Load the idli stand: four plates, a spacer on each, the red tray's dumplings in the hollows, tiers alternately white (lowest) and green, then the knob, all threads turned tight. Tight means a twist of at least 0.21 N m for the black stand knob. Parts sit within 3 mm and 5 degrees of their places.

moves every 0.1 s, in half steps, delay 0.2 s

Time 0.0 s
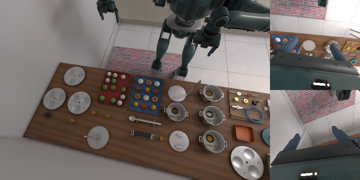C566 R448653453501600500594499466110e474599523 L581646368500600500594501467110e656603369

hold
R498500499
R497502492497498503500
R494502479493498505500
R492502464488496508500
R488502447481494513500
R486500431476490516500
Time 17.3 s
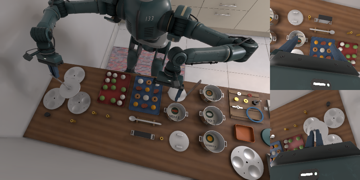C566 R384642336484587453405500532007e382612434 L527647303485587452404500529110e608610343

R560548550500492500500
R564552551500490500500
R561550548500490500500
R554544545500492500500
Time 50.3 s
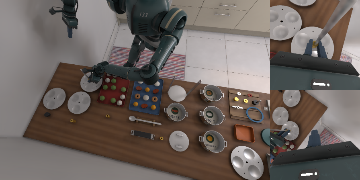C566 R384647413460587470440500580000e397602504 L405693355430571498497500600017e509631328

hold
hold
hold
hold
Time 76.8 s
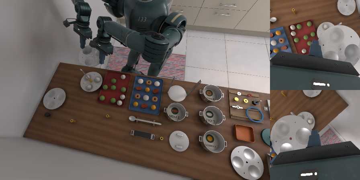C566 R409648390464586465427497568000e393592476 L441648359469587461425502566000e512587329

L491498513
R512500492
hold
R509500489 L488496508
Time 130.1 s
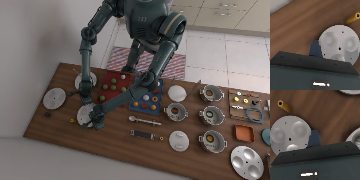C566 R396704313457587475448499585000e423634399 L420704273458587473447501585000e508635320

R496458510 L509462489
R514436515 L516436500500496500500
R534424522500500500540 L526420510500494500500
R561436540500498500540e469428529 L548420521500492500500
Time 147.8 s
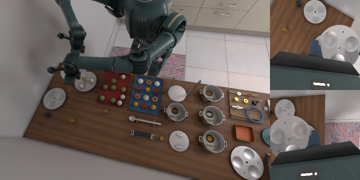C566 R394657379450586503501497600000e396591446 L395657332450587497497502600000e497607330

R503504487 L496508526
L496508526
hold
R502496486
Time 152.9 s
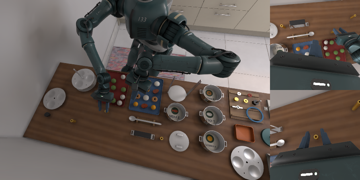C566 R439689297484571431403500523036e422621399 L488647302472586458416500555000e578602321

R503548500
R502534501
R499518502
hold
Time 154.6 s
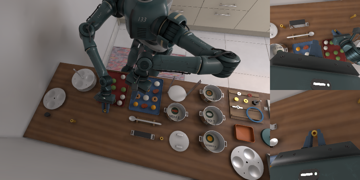C566 R440695297484571431403500523016e423626399 L488647302472587458416500555000e578602321

R513448586
R508456597e447444554
R498458599e449444561
R484456597e449448570
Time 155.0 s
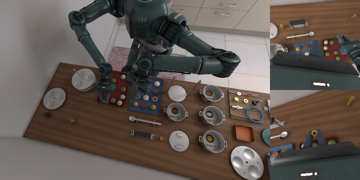C566 R442682311484570431403500523016e414614406 L488647302472587458416500555000e578602321

R474456597501500498500e447458579
R462454592e450458587 L500500500
R456454586e456460592
R449454583500500500500e460464600
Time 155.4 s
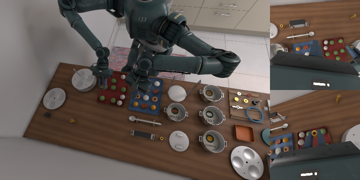C566 R438672332484571431403500523016e403604421 L488647302472586458416500555000e578602321

R442454582e465470607
R434454575e472476611
R428454567e479482612
R420456558e486488610
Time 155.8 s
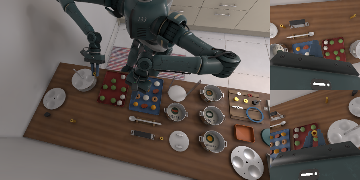C566 R427662349484570431403500523016e395596441 L488647302472587458416500555000e578602321

R414458552e493496605
R411462544e496504592
R416466532e499508574
R435472520499500502500e500508548
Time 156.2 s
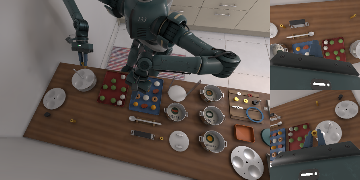C566 R410653361484571431403501523016e392594465 L488647302472587458416500555000e578602321

R456482514e501506533
R478490507
hold
hold
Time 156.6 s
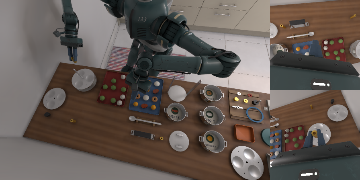C566 R398647366484570431403500523016e392595476 L488647302472586458416500555000e578602321

hold
hold
R497504482
R495508463
R494512449
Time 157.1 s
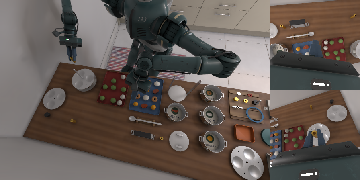C566 R397647366484570431403500523016e392595477 L488647302472587458416500555000e578602321

R494514449
R496518468
R498518487
R498510499
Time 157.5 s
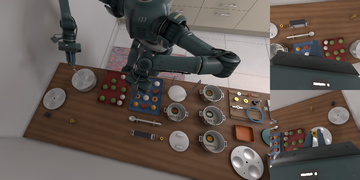C566 R396650357484571431403500523016e391595467 L488647302472587458416500555000e578602321

hold
R500502500
hold
hold
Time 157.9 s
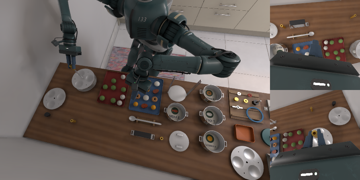C566 R396652355484570431403500523016e391596465 L488647302472586458416500555000e578602321

R500504500
R500508500
R500510500
R500508500
R500506500
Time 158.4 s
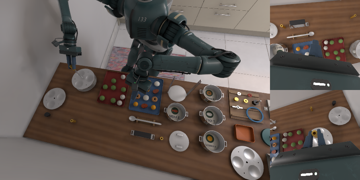C566 R396653355484570431403500523016e391596465 L488647302472587458416500555000e578602321

R500506500
hold
hold
R499506504
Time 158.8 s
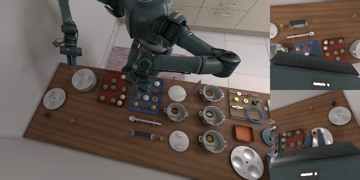C566 R396654355484570430403500523016e391597465 L488647302472586458416500555000e578602321

R499506507
hold
hold
R501502498
R502502494e505490488
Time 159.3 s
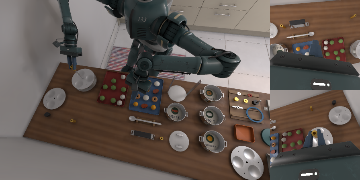C566 R395654355484570430403500523016e390597466 L488647302472587458416500555000e578602321

R502500494e505490488
hold
R501496498
R502498501
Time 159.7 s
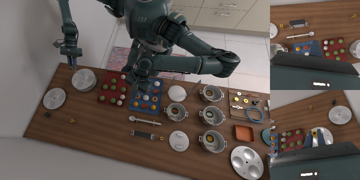C566 R396655355484571431403500523016e391596464 L488647302472587458416500555000e578602321

R502498501
hold
hold
hold
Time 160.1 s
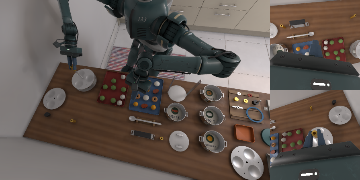C566 R396655355484570431403500523016e391596465 L488647302472587458416500555000e578602321

hold
hold
R502498501
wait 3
R501514498
R500530500
R500550500
R500562500
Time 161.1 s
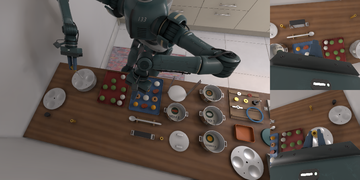C566 R396656355484570431403500523016e391596465 L488647302472586458416500555000e578602321

R500576500
R500584500e489544479
R500576500
R500560500
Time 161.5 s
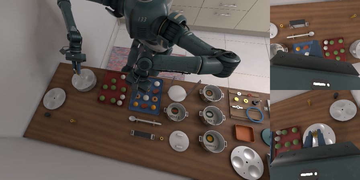C566 R396670355484570431403500523016e388603462 L488647302472587458416500555000e578602321

R499546502
R499532502502500501520
R500518500
hold
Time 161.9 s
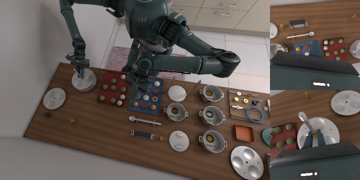C566 R396683355484570431403500522016e386612460 L488647302472587458416500555000e578602321

hold
R500498503
R502488513
R505476528
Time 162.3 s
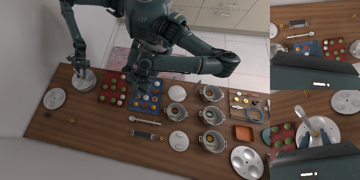C566 R396684355484571431403500522036e386613459 L488647302472587458416500555000e578602321

R509460545e499490555
R516448551501498498506e503486564
R533448526504486498500e507470535
R552460495510470498500e511456491
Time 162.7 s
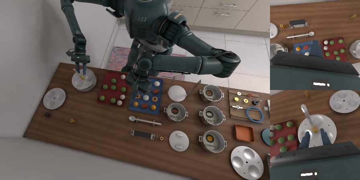C566 R397678362484571431403500523036e386611466 L488647302472587458416500555000e578602321

R566480465514460499500e511452451
R570496450516454500500e512460428
R572506449514452502500e513478418
R570512450514454502500
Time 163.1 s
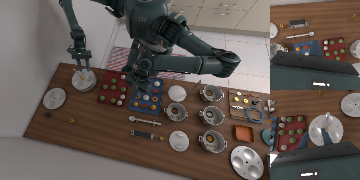C566 R408671360500576435400500500042e388604466 L488647302472587458416500555000e578602321

R569530452516454503500
R565552453514456505500
R556566461512462505500
R542566470509470505500
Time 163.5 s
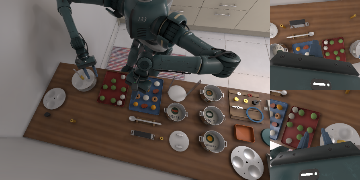C566 R423676349519583448406500467042e390603448 L488647302472586458416500555000e578602321

R528552480505478504500
R520536486503486503500
R508518494
hold
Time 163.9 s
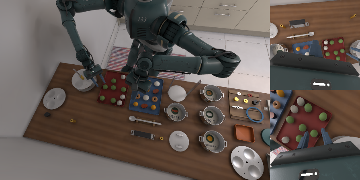C566 R431688343526586457414500448042e393612434 L488647302472587458416500555000e578602321

hold
R500500500
R500502500
R505514504
R508528507
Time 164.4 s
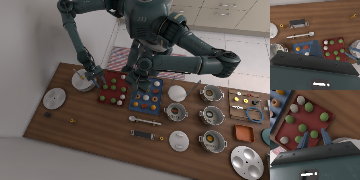C566 R432689343526587458415500447042e393614432 L488647302472587458416500555000e578602321

R512542508
R509550505e504512490
R506546505e504514490
R502534501
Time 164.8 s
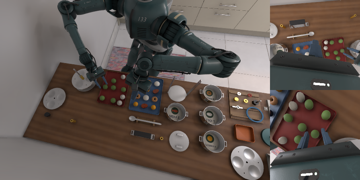C566 R434694344526587458415500447042e394616431 L488647302472587458416500555000e578602321

R500516500
hold
R500500500
R500500500500500500489
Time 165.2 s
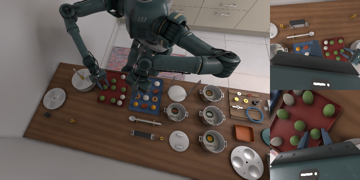C566 R434702344527587458415500447042e394619429 L488647302472587458416500555000e578602321

hold
hold
hold
R500496500
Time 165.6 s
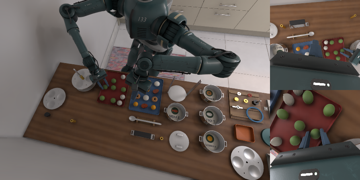C566 R434702344526587458415500447033e394619429 L488647302472587458416500555000e578602321

R500478500500500500497
R497456503
R487436518
R477428538
R462438562500498500500
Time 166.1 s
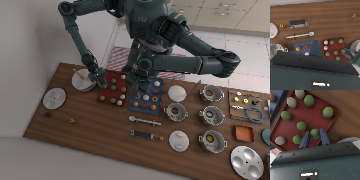C566 R434696345526587458415500447033e394616431 L488647302472587458416500555000e578602321

R450452578500496500500
R442452582500492500500e477486602
R441444576500486500500
R438436568500480500500
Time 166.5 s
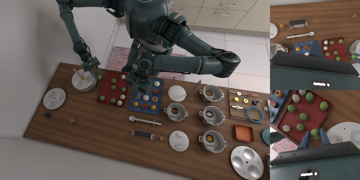C566 R425683359527587458416500446033e389611447 L488647302472587458416500555000e578602321

R430438558500476500500
R415454540500470500500
R401468522502466501500
R395486501502464501500
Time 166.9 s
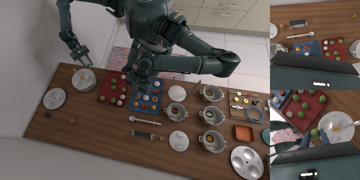C566 R411670372533586462425500434033e386610466 L488647302472586458416500555000e578602321

R394498481502464501500
R404508464500468500500e506512412
R416512450500472500500
R438512446500478503500
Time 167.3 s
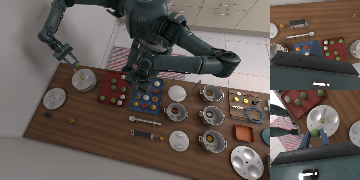C566 R389668371542586472444500417033e386614462 L488647302472586458416500555000e578602321

R464514447500484503500
R477516448500488503500
R482516447500490503500
R516522445500492500500
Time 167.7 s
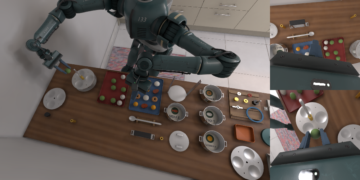C566 R378670361546586479457500410033e390618440 L488647302472586458416500555000e578602321

R552526444500494500500
R558522458
R547514474
R525506490
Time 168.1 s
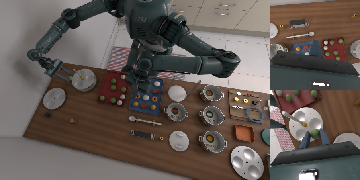C566 R383674349547586481463500407033e397622424 L488647302472587458416500555000e578602321

hold
hold
hold
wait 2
R498500499
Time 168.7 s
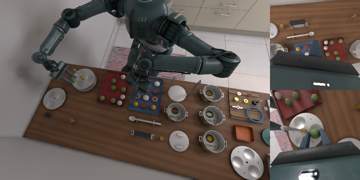C566 R388676347547586481462500407033e397622425 L488647302472587458416500555000e578602321

hold
hold
hold
R507512498
R514526496
